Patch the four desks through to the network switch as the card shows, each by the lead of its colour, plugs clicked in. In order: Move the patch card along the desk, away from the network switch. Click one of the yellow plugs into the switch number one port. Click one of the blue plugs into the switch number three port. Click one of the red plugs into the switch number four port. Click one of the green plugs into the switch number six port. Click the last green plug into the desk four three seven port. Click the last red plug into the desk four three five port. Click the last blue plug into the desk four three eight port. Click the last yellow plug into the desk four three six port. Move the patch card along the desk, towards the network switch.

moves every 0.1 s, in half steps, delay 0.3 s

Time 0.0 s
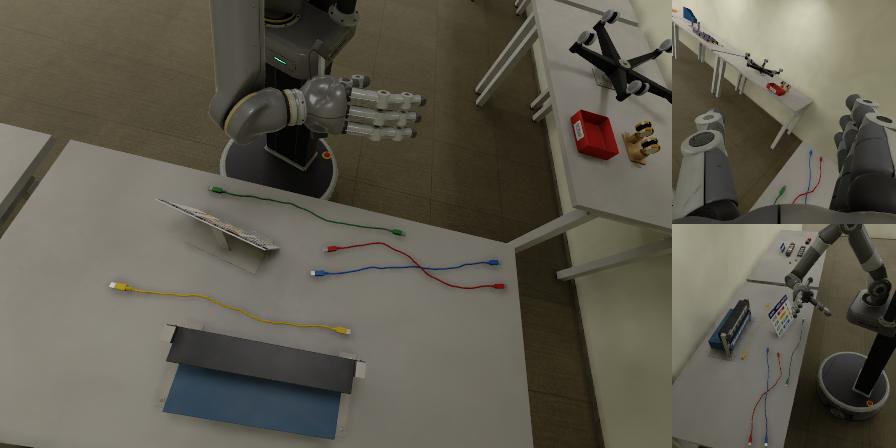C564 R545605369593507537537462415152t500408676i530590678m500590678r470590678e477524406

hold
B502500505
B507500517
B514500534
R502500498 B520501549
R502500500 B524501560
B527502565
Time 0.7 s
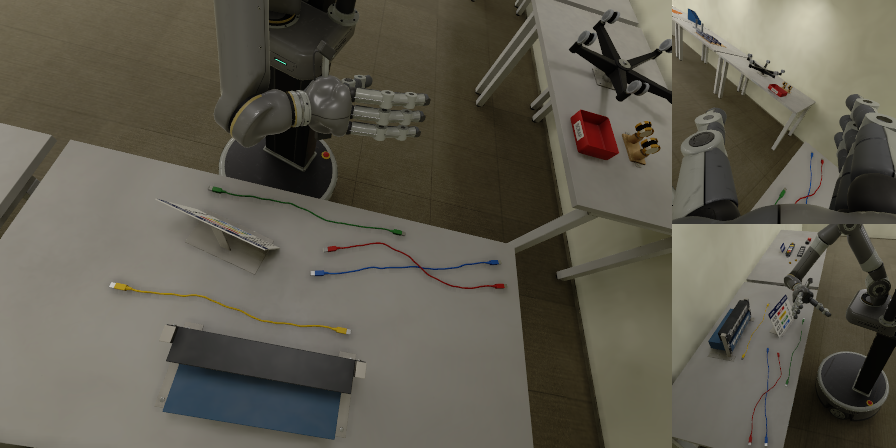C564 R547605369591507540539462416152t500408676i530590678m500590678r470590678e478524405

B527502567
B526502563
B522501554
B518501542
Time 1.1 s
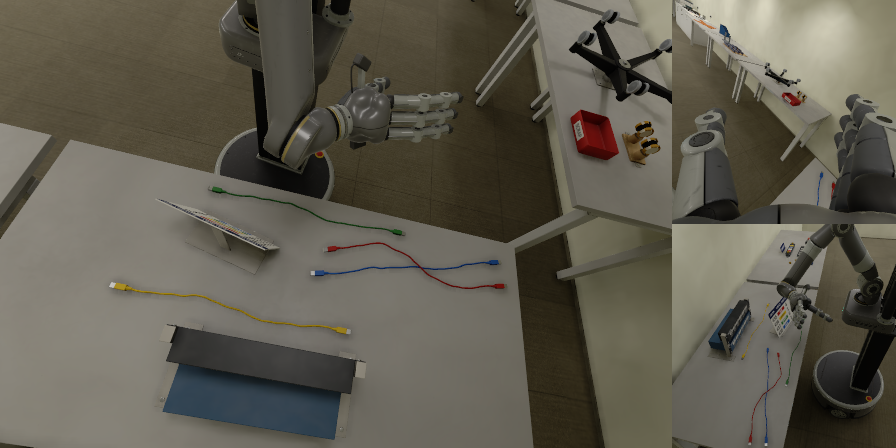C564 R562605372582507556555462425152t500408676i530590678m500590678r470590678e487524395

B511501527
B505500511
R498500500
hold
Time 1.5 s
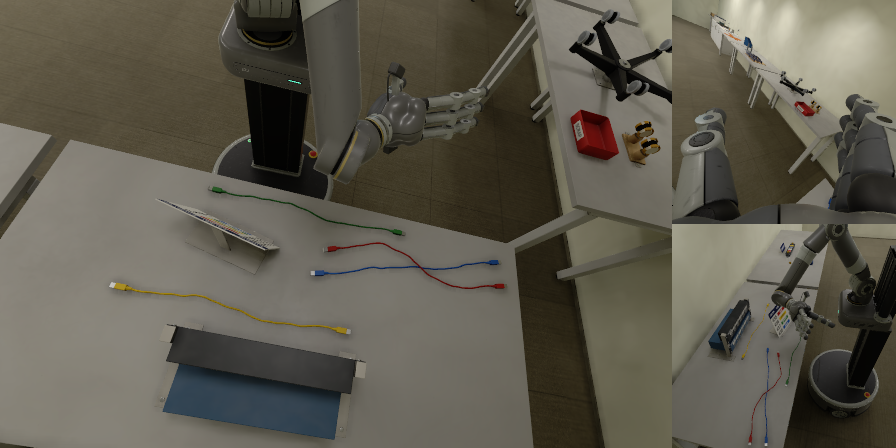C564 R574605376573507568565463434152t500408676i530590678m500590678r470590678e496524387

hold
hold
hold
R476502495500506504500t500504500i500496500m500496500r500496500
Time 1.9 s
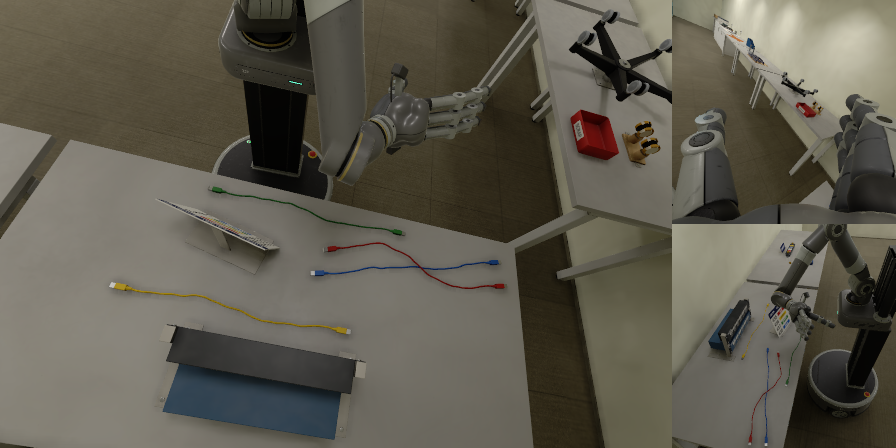C564 R574605376572507569566462435152t500408676i530590678m500590678r470590678e497524385

R451506489500514508500t500512500i500488500m500488500r500488500
R433508484501518510500
R423512481501522512500t500510499i500490499m500490499r500490499
R415514479501524514500t500508499i500490499m500490499r500490499
R409514479503524516500t500507500i500489500m500489500r500489500
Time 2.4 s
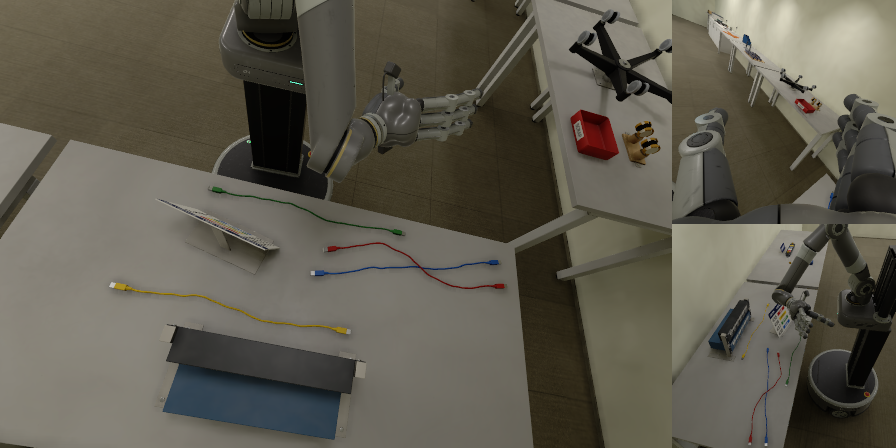C564 R569606375575509565563464431149t500412677i530585679m500585679r470585679e495522387

R407514479503524516500t500506500i500488500m500488500r500488500
R409514479505526516500t500507500i500488500m500488500r500488500
R409512477505526514500t500507500i500488500m500488500r500488500
R409512477505526514500t500508499i500488500m500488500r500488500e479490519
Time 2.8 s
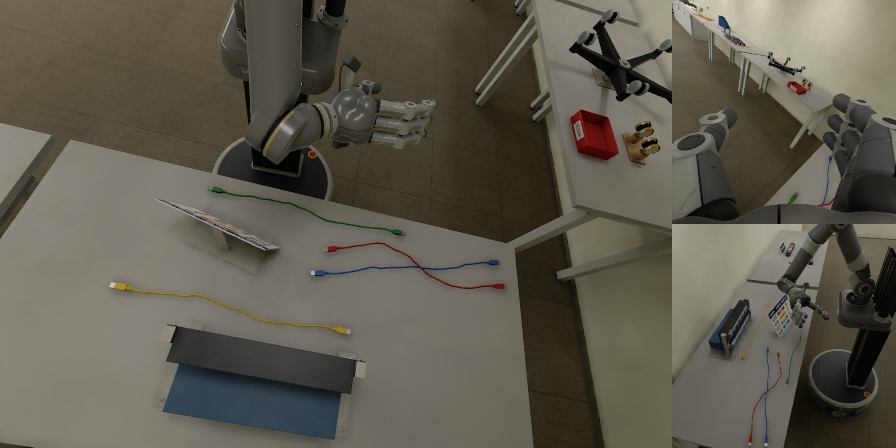C564 R551609369585517550553471420124t500424676i530571678m500571678r470571678e486518393

R409514477505526514500t500509499i500488500m500488500r500488500
R411514479505526514500t500510499i500488500m500488500r500488500
R411514479507526514500t500510500i500488500m500488500r500488500
R411512479507528512500t500511500i500488500m500488500r500488500
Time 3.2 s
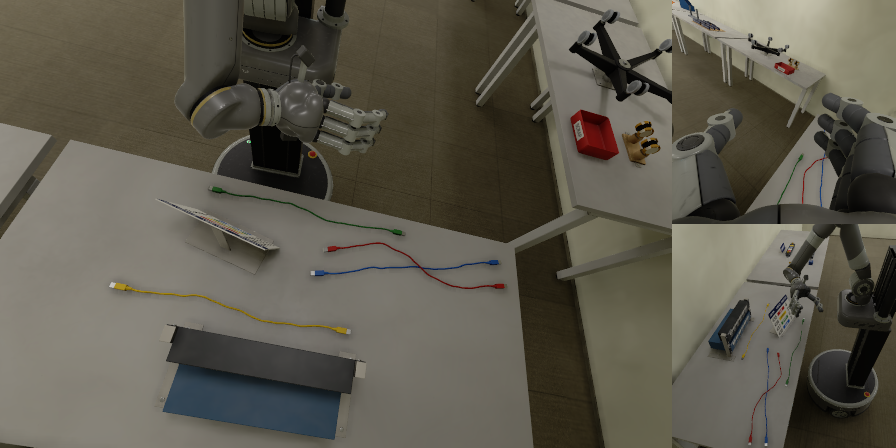C564 R533612365591524535540478411105t500430676i530558678m500558678r470558678e480515399

R409514479507530512500t500511500i500489500m500489500r500489500
R409514481509528512500t500511500i500495500m500495500r500495500
R409514483509528512500t500512500i500496500m500496500r500496500
R411514481509530510500t500512500
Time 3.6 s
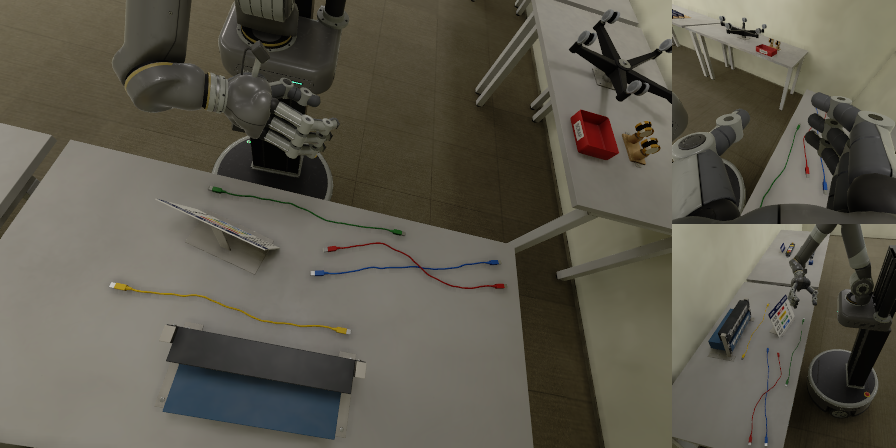C564 R510615358594533514519487403077t500442676i530542678m500542678r470542678e474514402

R411514483509530510500t500512500
R409516483509528510500t500506499i500495499m500495499r500495499e486506493
R409516483510528507500t500502500i500499500m500499500r500499500
R411516483510530507500t500505500i500497500m500497500r500497500
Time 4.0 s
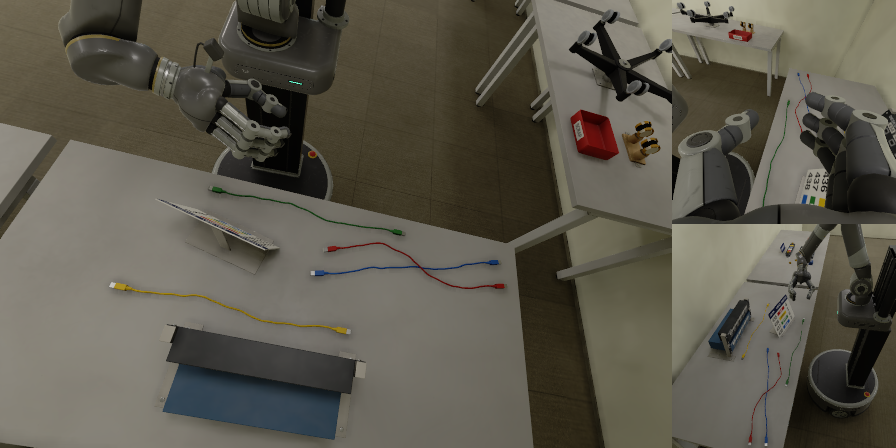C564 R492618354592539497500493400060t500453676i530536678m500536678r470536678e469514402

R411514485510530507500t500513498i500495499m500495499r500495499
R411514487510530507500t500502500i500499500m500499500r500499500
R411516485510530505500i500503500m500503500r500503500
R413516487510528505500i500504501m500504501r500504501
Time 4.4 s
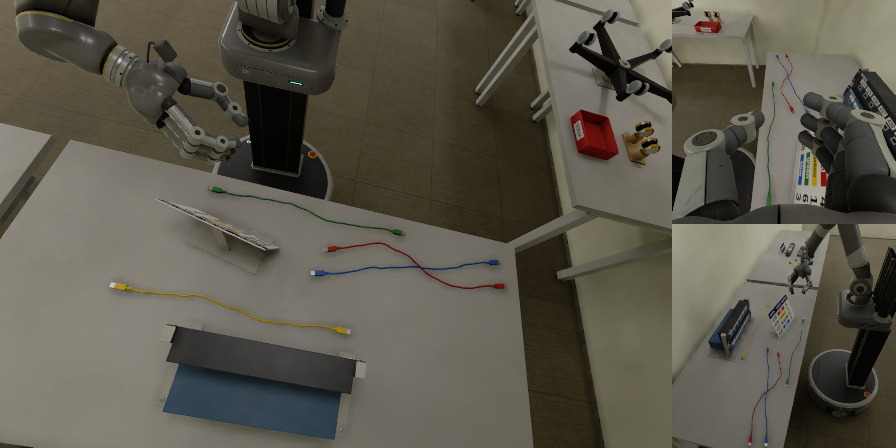C564 R472622350587545480478500403049t500461675i530533678m500533678r470533678e465516400

R421514489510526505500e485514479
R433512490508522504500
R449508491506518502500
R462506494504512502500
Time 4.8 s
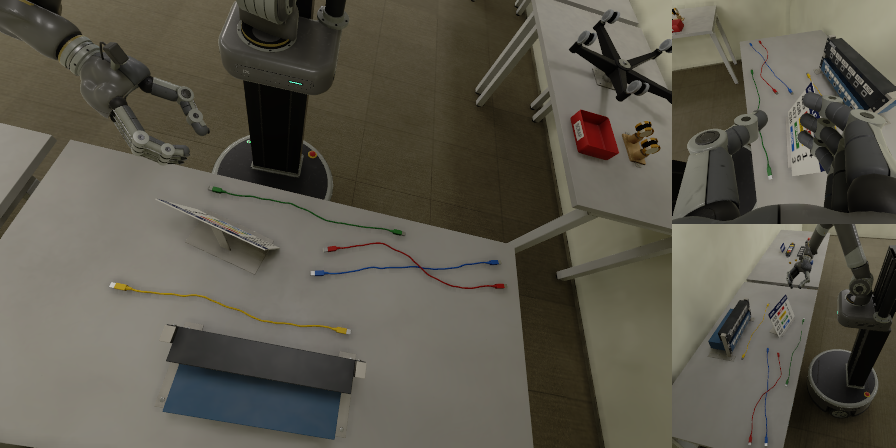C564 R452625346579551465456506410044t500465675i530533678m500533678r470533678e460519397

R480504497502506502500
hold
hold
hold
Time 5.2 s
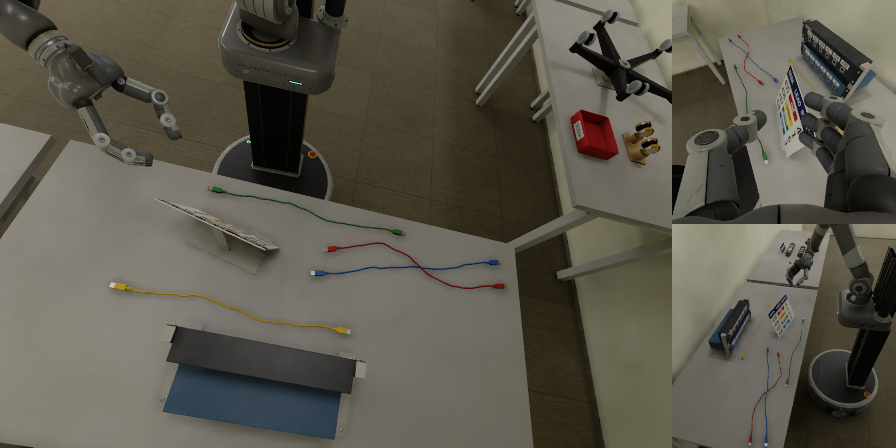C564 R438628344572555457443510419047t500464675i530534678m500534678r470534678e457521393

R503506482506496500500t500503501i500495500m500495500r500495500
R508512461512492499500t500504501
R509518447516488499500t500504500i500495500m500495500r500495500
R509520445516486499500t500505500i500495500m500495500r500495500
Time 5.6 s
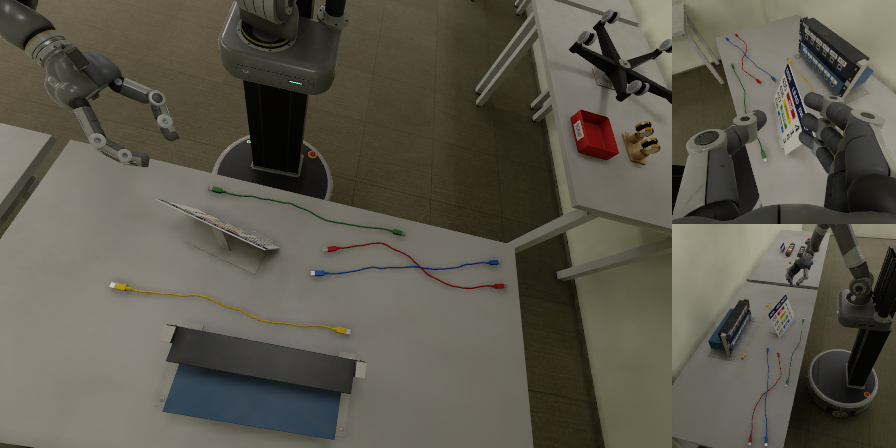C564 R436628344571556456442510420047t500464675i530534678m500534678r470534678e456522393

R511522441518484499500t500504499i500498500m500498500r500498500
R512524435520484499500t500510498i500495499m500495499r500495499e504548440
R516532431522484501500t500503500i500498500m500498500r500498500
R522542435520484501500t500507498i500495499m500495499r500495499
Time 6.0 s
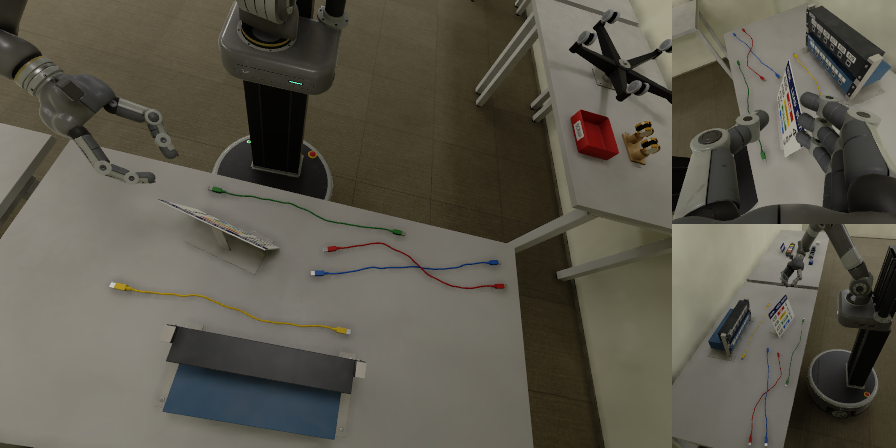C564 R438632334574559469449520416038t500468676i530529678m500529678r470529678e457527384

R527552456514488501500t500498501i500501500m500501500r500501500
R531560482508492502500
R534558500
R533554508
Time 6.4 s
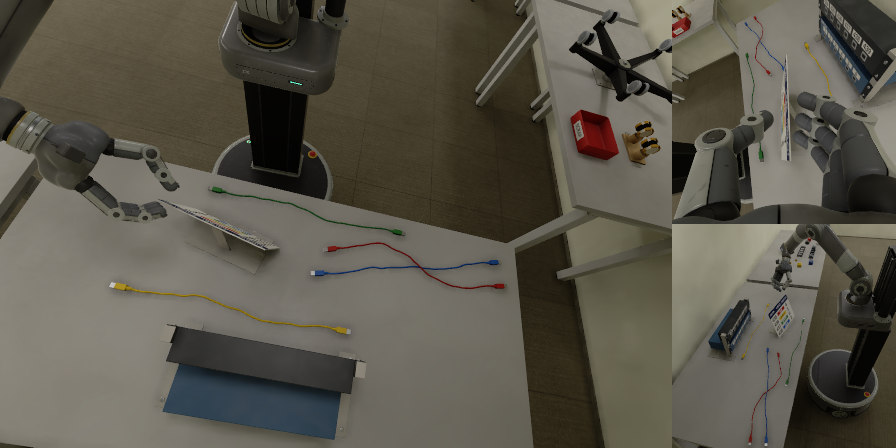C564 R441638321577563487459532415029t500473675i530526678m500526678r470526678e457539371

R527550510e515516481
R523544509e515516483
R518536507e511514487
R516530507
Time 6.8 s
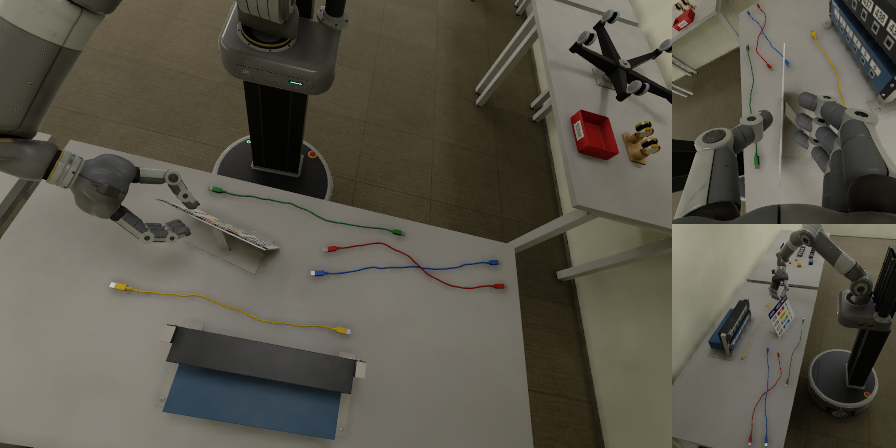C564 R449652318577563495463537415031t500472676i530526678m500526678r470526678e459545364

R512522505
R510518503
R506510502
hold
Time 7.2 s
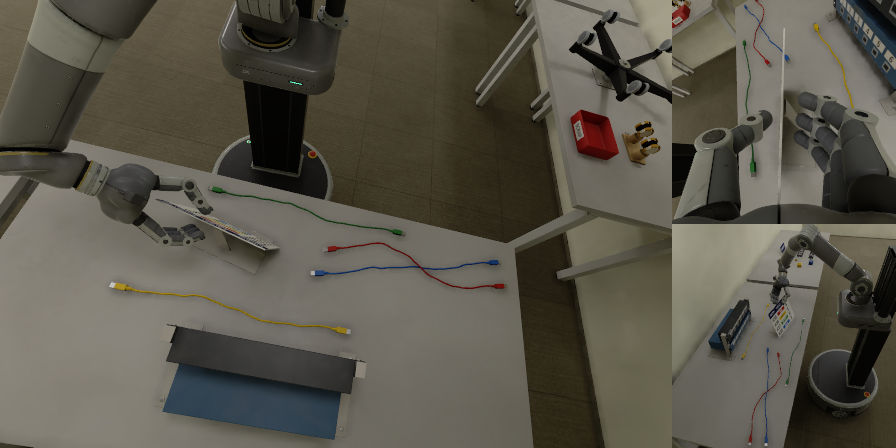C564 R453660320577563494463537415031t500472676i530526678m500526678r470527678e462549361

hold
Rt500504500i500497500m500497500r500497500
Rt500505500i500496500m500496500r500496500
Rt500505500i500496500m500496500r500496500
Rt500505500i500496500m500496500r500496500
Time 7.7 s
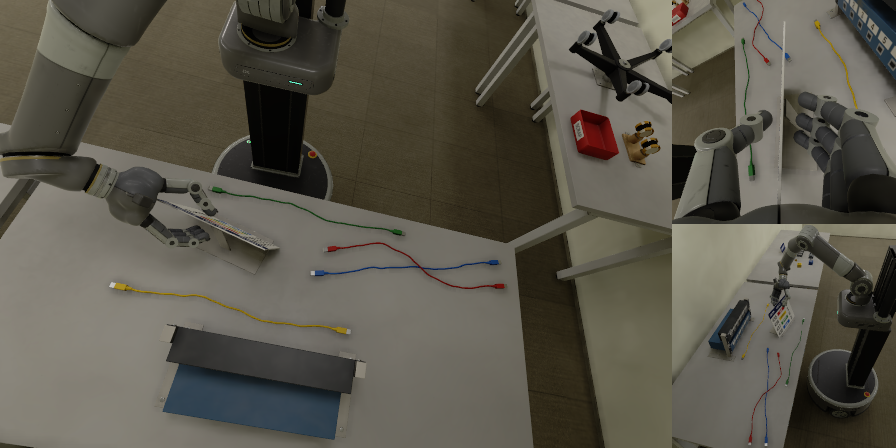C564 R455663320577563494463537415031t500472676i530527678m500527678r470527678e462550360

Rt500505500i500496500m500496500r500496500
Rt500505500i500496500m500496500r500496500
Rt500505500i500496500m500496500r500496500
Rt500505500i500496500m500496500r500496500
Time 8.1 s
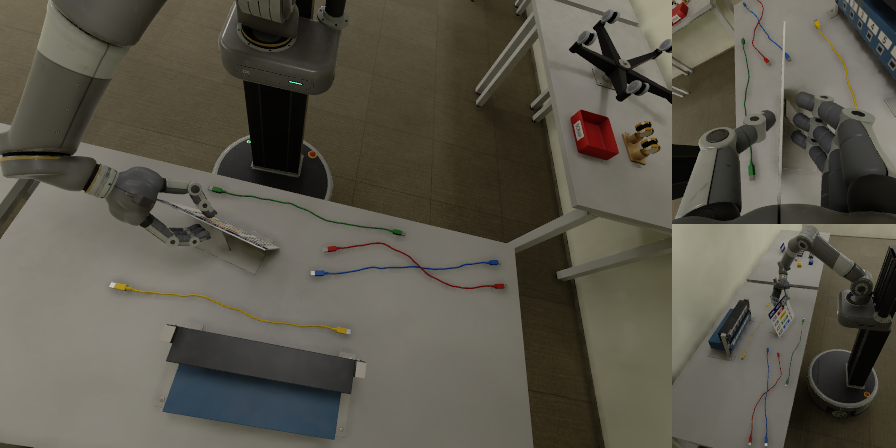C564 R455663320577564494463537415023t500476676i530523678m500523678r470523678e462550360

Rt500505500i500496500m500496500r500496500
Rt500505500i500496500m500496500r500496500
Rt500499500i500496500m500496500r500496500
Ri500496500m500496500r500496500
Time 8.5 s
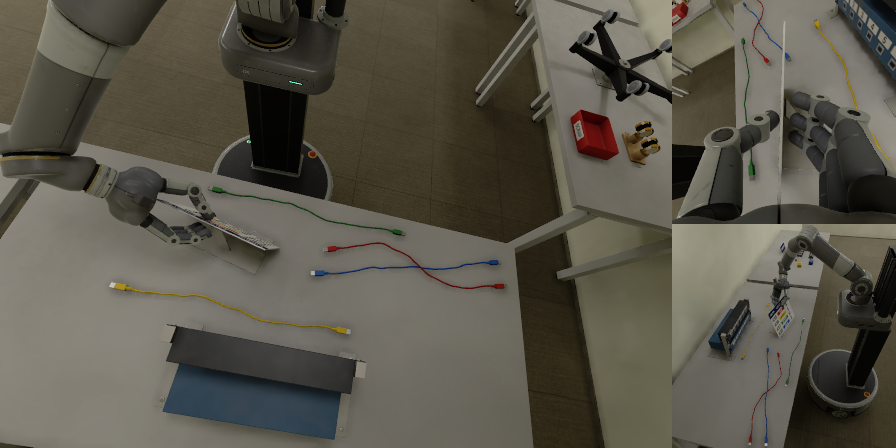C564 R455663320577564494463537415013t500482676i530518678m500518678r470518678e462550361

Ri500496500m500496500r500496500
Ri500496500m500496500r500496500
Ri500496500m500496500r500496500
Rt500501499i500499500m500499500r500499500
